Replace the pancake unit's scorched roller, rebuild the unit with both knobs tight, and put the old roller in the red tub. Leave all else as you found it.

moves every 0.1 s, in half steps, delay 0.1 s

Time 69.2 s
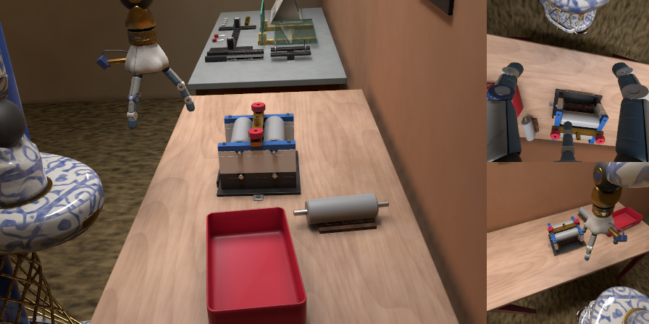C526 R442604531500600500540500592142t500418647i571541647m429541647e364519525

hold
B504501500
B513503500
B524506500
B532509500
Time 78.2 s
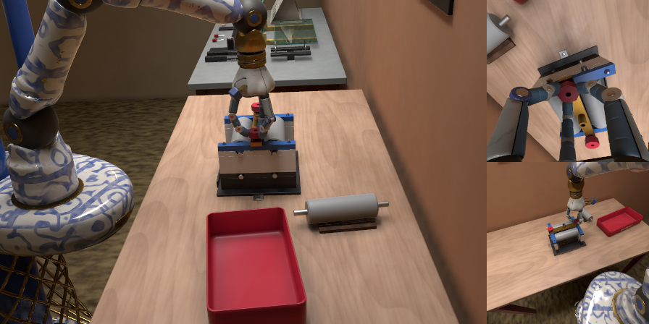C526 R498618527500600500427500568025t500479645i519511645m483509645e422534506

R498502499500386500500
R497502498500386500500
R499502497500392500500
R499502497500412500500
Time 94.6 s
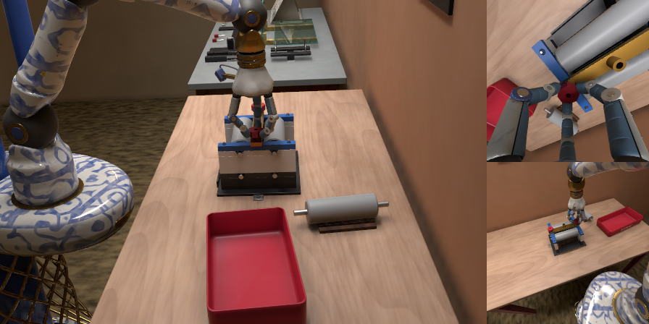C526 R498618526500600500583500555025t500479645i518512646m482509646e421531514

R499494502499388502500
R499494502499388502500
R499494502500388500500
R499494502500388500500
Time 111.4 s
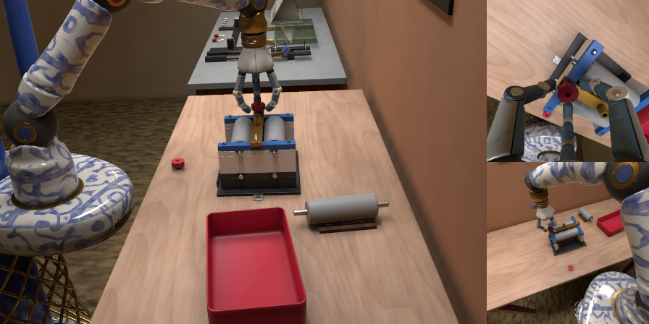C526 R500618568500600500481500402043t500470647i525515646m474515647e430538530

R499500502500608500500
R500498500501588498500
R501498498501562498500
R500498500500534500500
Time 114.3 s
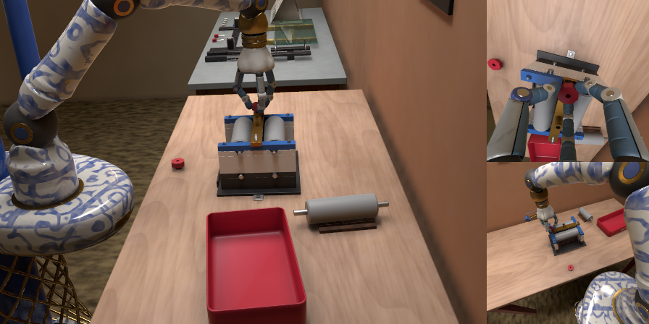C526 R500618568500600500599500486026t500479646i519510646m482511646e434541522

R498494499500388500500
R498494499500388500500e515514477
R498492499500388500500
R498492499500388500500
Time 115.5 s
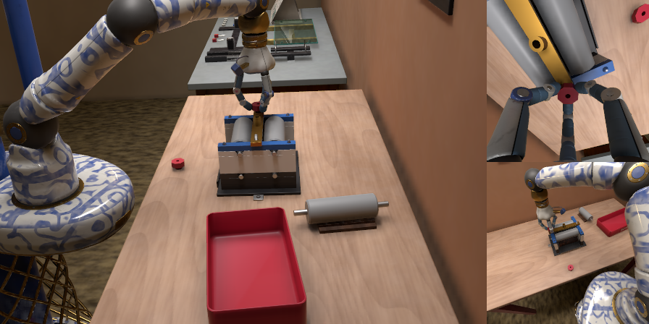C526 R500618568500600500434500575026t500479646i518510646m482511646e443551510

R498490499498386499500e514520485
R498490499498388499500e513520487
R498490499500388500500e513522487
R498490499500390500500e512522489
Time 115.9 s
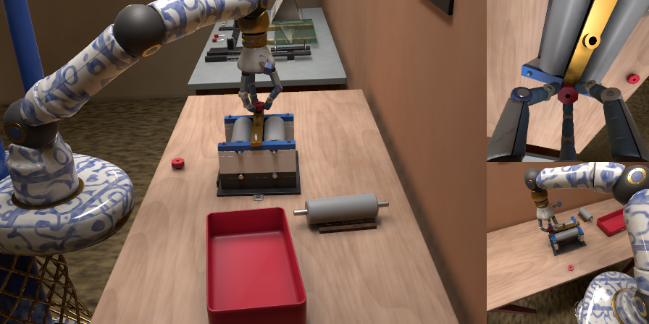C526 R500618568500600500400500503026t500479646i518510646m482511646e446556507

R498490499500388500500i462481469e511520491
R498490499500392500500e510520492
R498490499500414500500e509516494
R498490499500440500500e505510496
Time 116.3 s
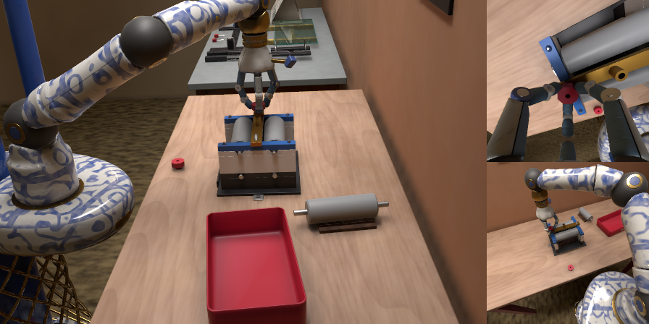C526 R500618568500600500424500435026t500479646i517511646m481510646e448561505

R497490501500468500500e503504499
hold
hold
R497490498500496500500t500525487i469484479m531481477e504508498
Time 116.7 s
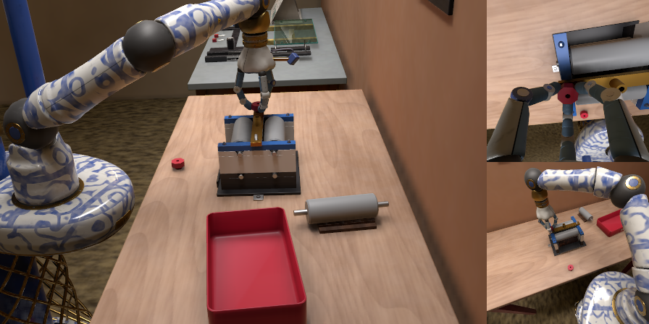C526 R500618568500600500434500425026t500479646i518511646m482510646e449562504

R497490498500494500500t500509497i488494495m512492495e509518494
R498494499t500499500i500501500m500501500e508516496
R497500501498502499500i501501500m499501500e504508498
R497502501498520499500t500499499i501501499m499501499
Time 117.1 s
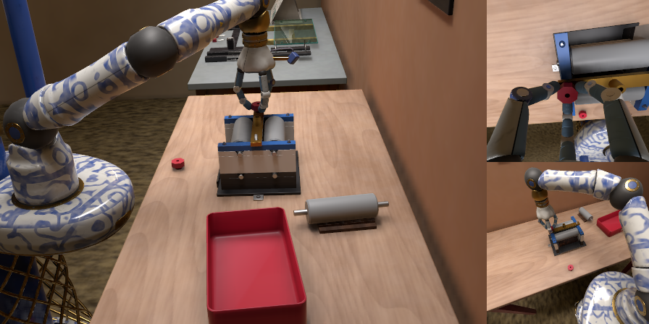C526 R500618568500600500436500423031t500476647i520512647m480511647e451565504

R497500501500544500500t500499499i501501499m499501499
R498500499502574501500t500496499i504503499m495503499
R500500500501598498500t500494500i505504500m495503500
R500498500501610498500t500496500e488480507
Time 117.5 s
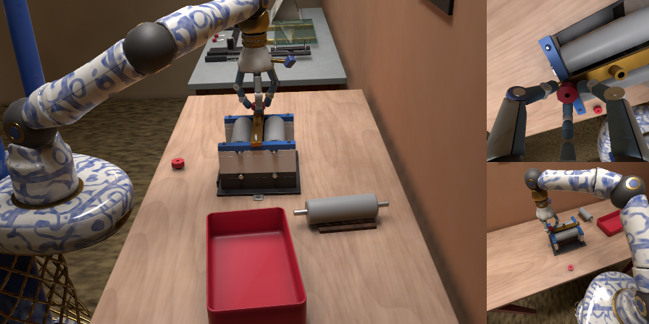C526 R500618568500600500407500463039t500472646i523514646m476514646e449561504

R500498500500614500500t500499501i502501501
R501500498502616501500
R500498500500614500500
R498498499500614500500e488476511
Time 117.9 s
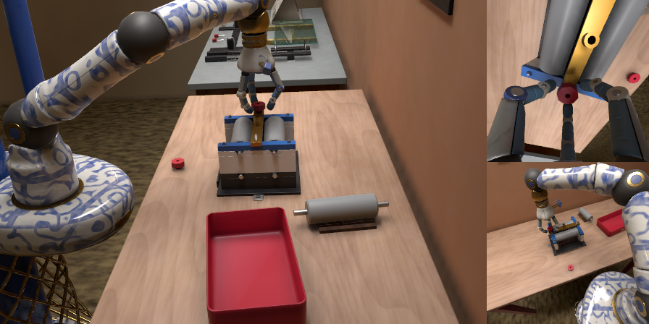C526 R500618568500600500410500544042t500471647i525515647m475515646e446556507

R500498500500614500500
R500500500500614500500
R499498502501614498500e486478515
R500498500501614498500
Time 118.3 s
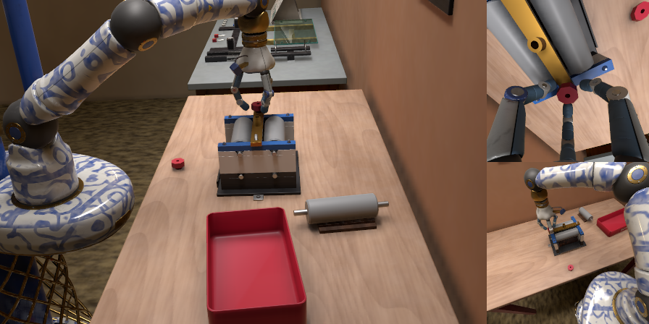C526 R500618568500600500471500596042t500471647i525515647m475515646e443551509

R501500498502614501500
R500498500502614501500
R500498500500614500500e485482516
R498498499500614500500
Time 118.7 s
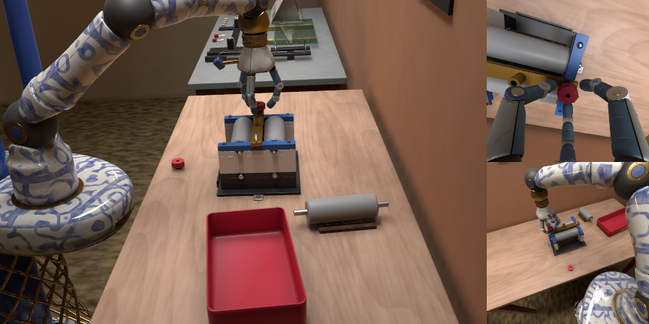C526 R500618568500600500551500586042t500471647i525515647m475515646e440547513

R500500500500614500500
R500500500500614500500
R500498500501612498500
R498498499501612498500e486486515
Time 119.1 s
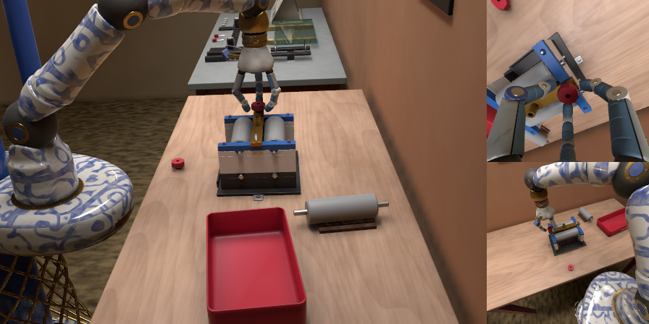C526 R500618568500600500598500521042t500471647i525515647m475515646e437543518

R498498499501614498500
R500500500500614500500
R500500500502614501500
R500498500501614498500
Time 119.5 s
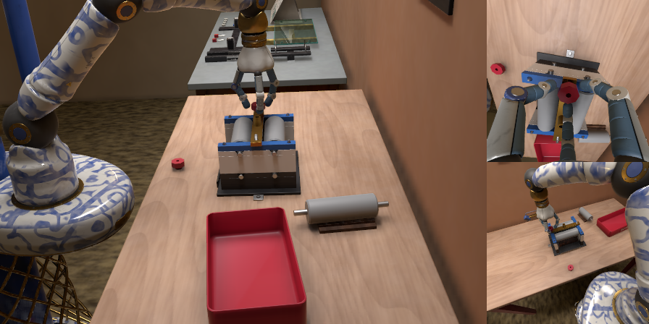C526 R500618568500600500582500442042t500471647i525515647m475515646e434541522

R500498500501614498500
R499498502500614500500e492492516
R500500500500614500500
R498500499500614500500
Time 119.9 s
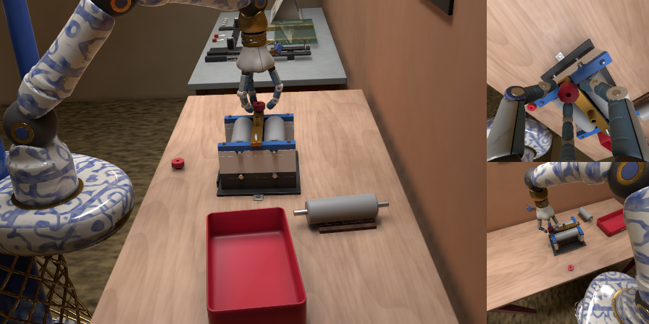C526 R500618568500600500512500401042t500471647i525515647m475515646e432539526

R498500499501614498500
R500498500501612498500
R500498500500610500500
R500500500500588500500
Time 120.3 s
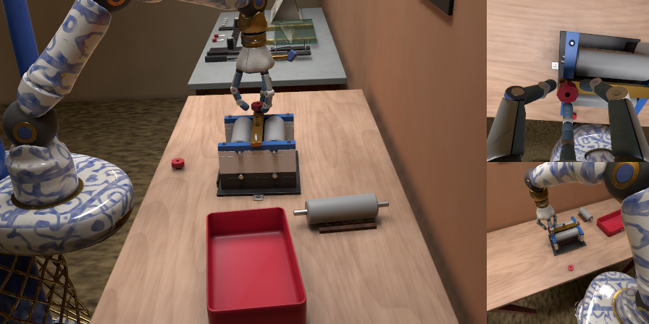C526 R500618568500600500436500423042t500471647i525515647m475515646e429537531

R500500500500562500500e492498519
R500500500500532500500
R500498500500512500500
hold
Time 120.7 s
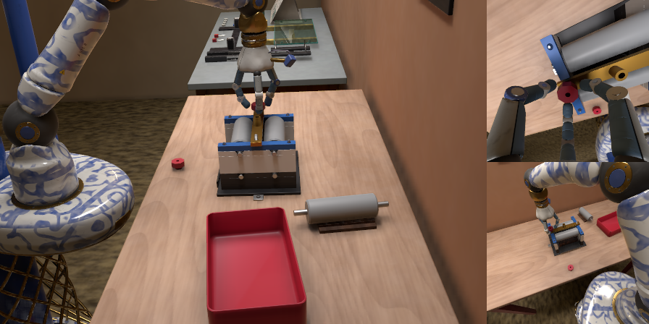C526 R500618568500600500416500445042t500471647i525515647m475515646e428537533

hold
hold
R500500500500496500500t500503500i497498500m502499500
R500500500500494500500t500506500i496497500m504498500
R500500500500494500500i495497500
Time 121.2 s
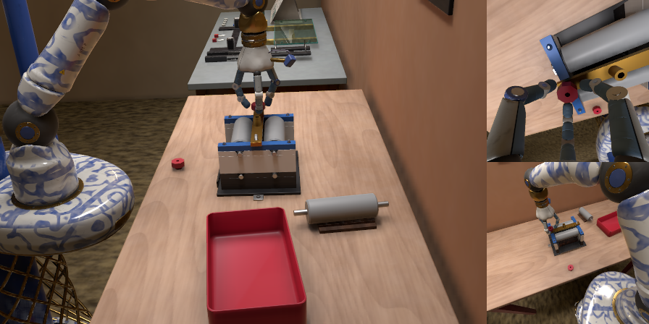C526 R500618568500600500417500444040t500473647i524514647m475514647e428537533

R500500500500494500500t500506500i495497500m504498500
R500500500500490500500t500501500i495497500m504498500
R500500500500484500500i500500499m504498500
R500500500500470500500i500500499m504497500
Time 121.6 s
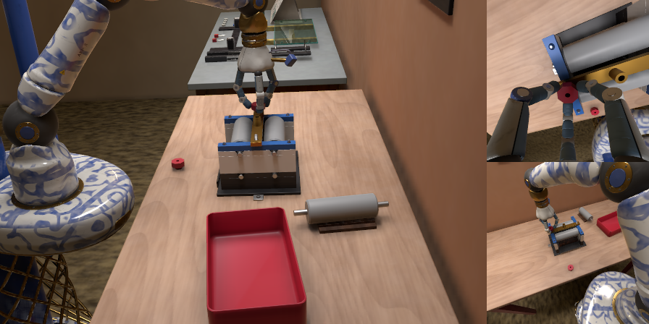C526 R500618567500600500421500439031t500476647i520512647m480512647e428537533

R500500500500454500500t500509497i490494496m508495497
R500498500500426500500t500520491i476486487m520488488
R500498500500402500500t500523488i472483483m525485483
R497498501500392500500t500525486i470482479m529484479
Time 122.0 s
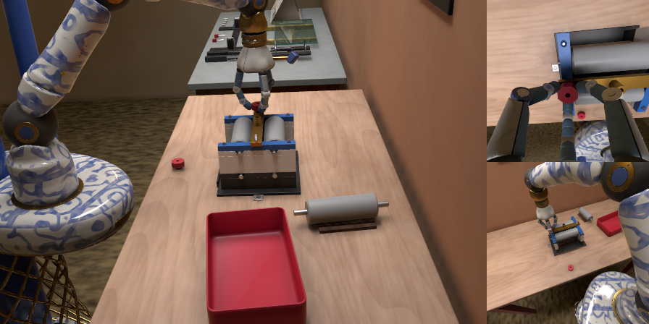C526 R500618568500600500453500412027t500478647i519511646m481510646e429538531

R497496501500390500500t500528485i467480476m532482476
R498496499500390500500t500530482i464479472m535480472
R498496499500388500500t500533479i461478467m537478468
R498494499498388499500
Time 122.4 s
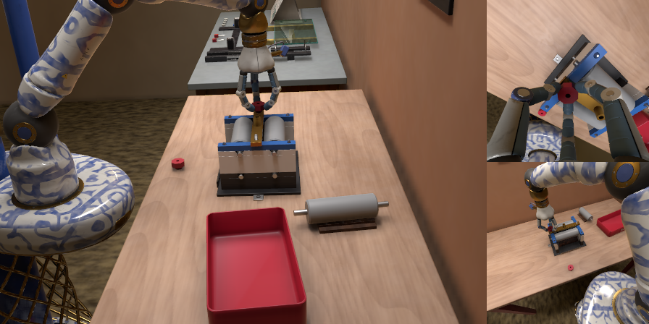C526 R500618568500600500530500405026t500479646i518510646m482511646e431538527

R498494499498388499500t500532480
R498494499499390502500
R498494499499388502500e515512477
R498494499500390500500
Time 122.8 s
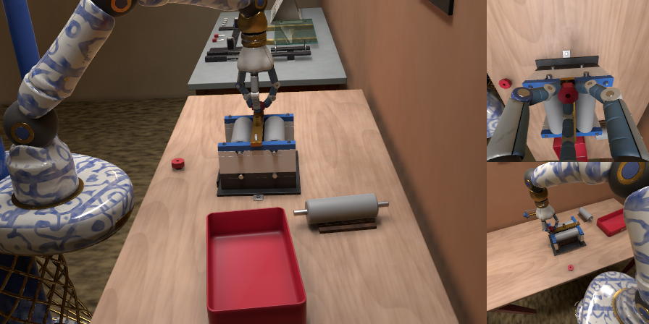C526 R500618568500600500590500457026t500479646i518511646m482511646e433540523

R498492499500390500500
R500492500499390502500
R500492500500388500500
R500492500500390500500e515514477
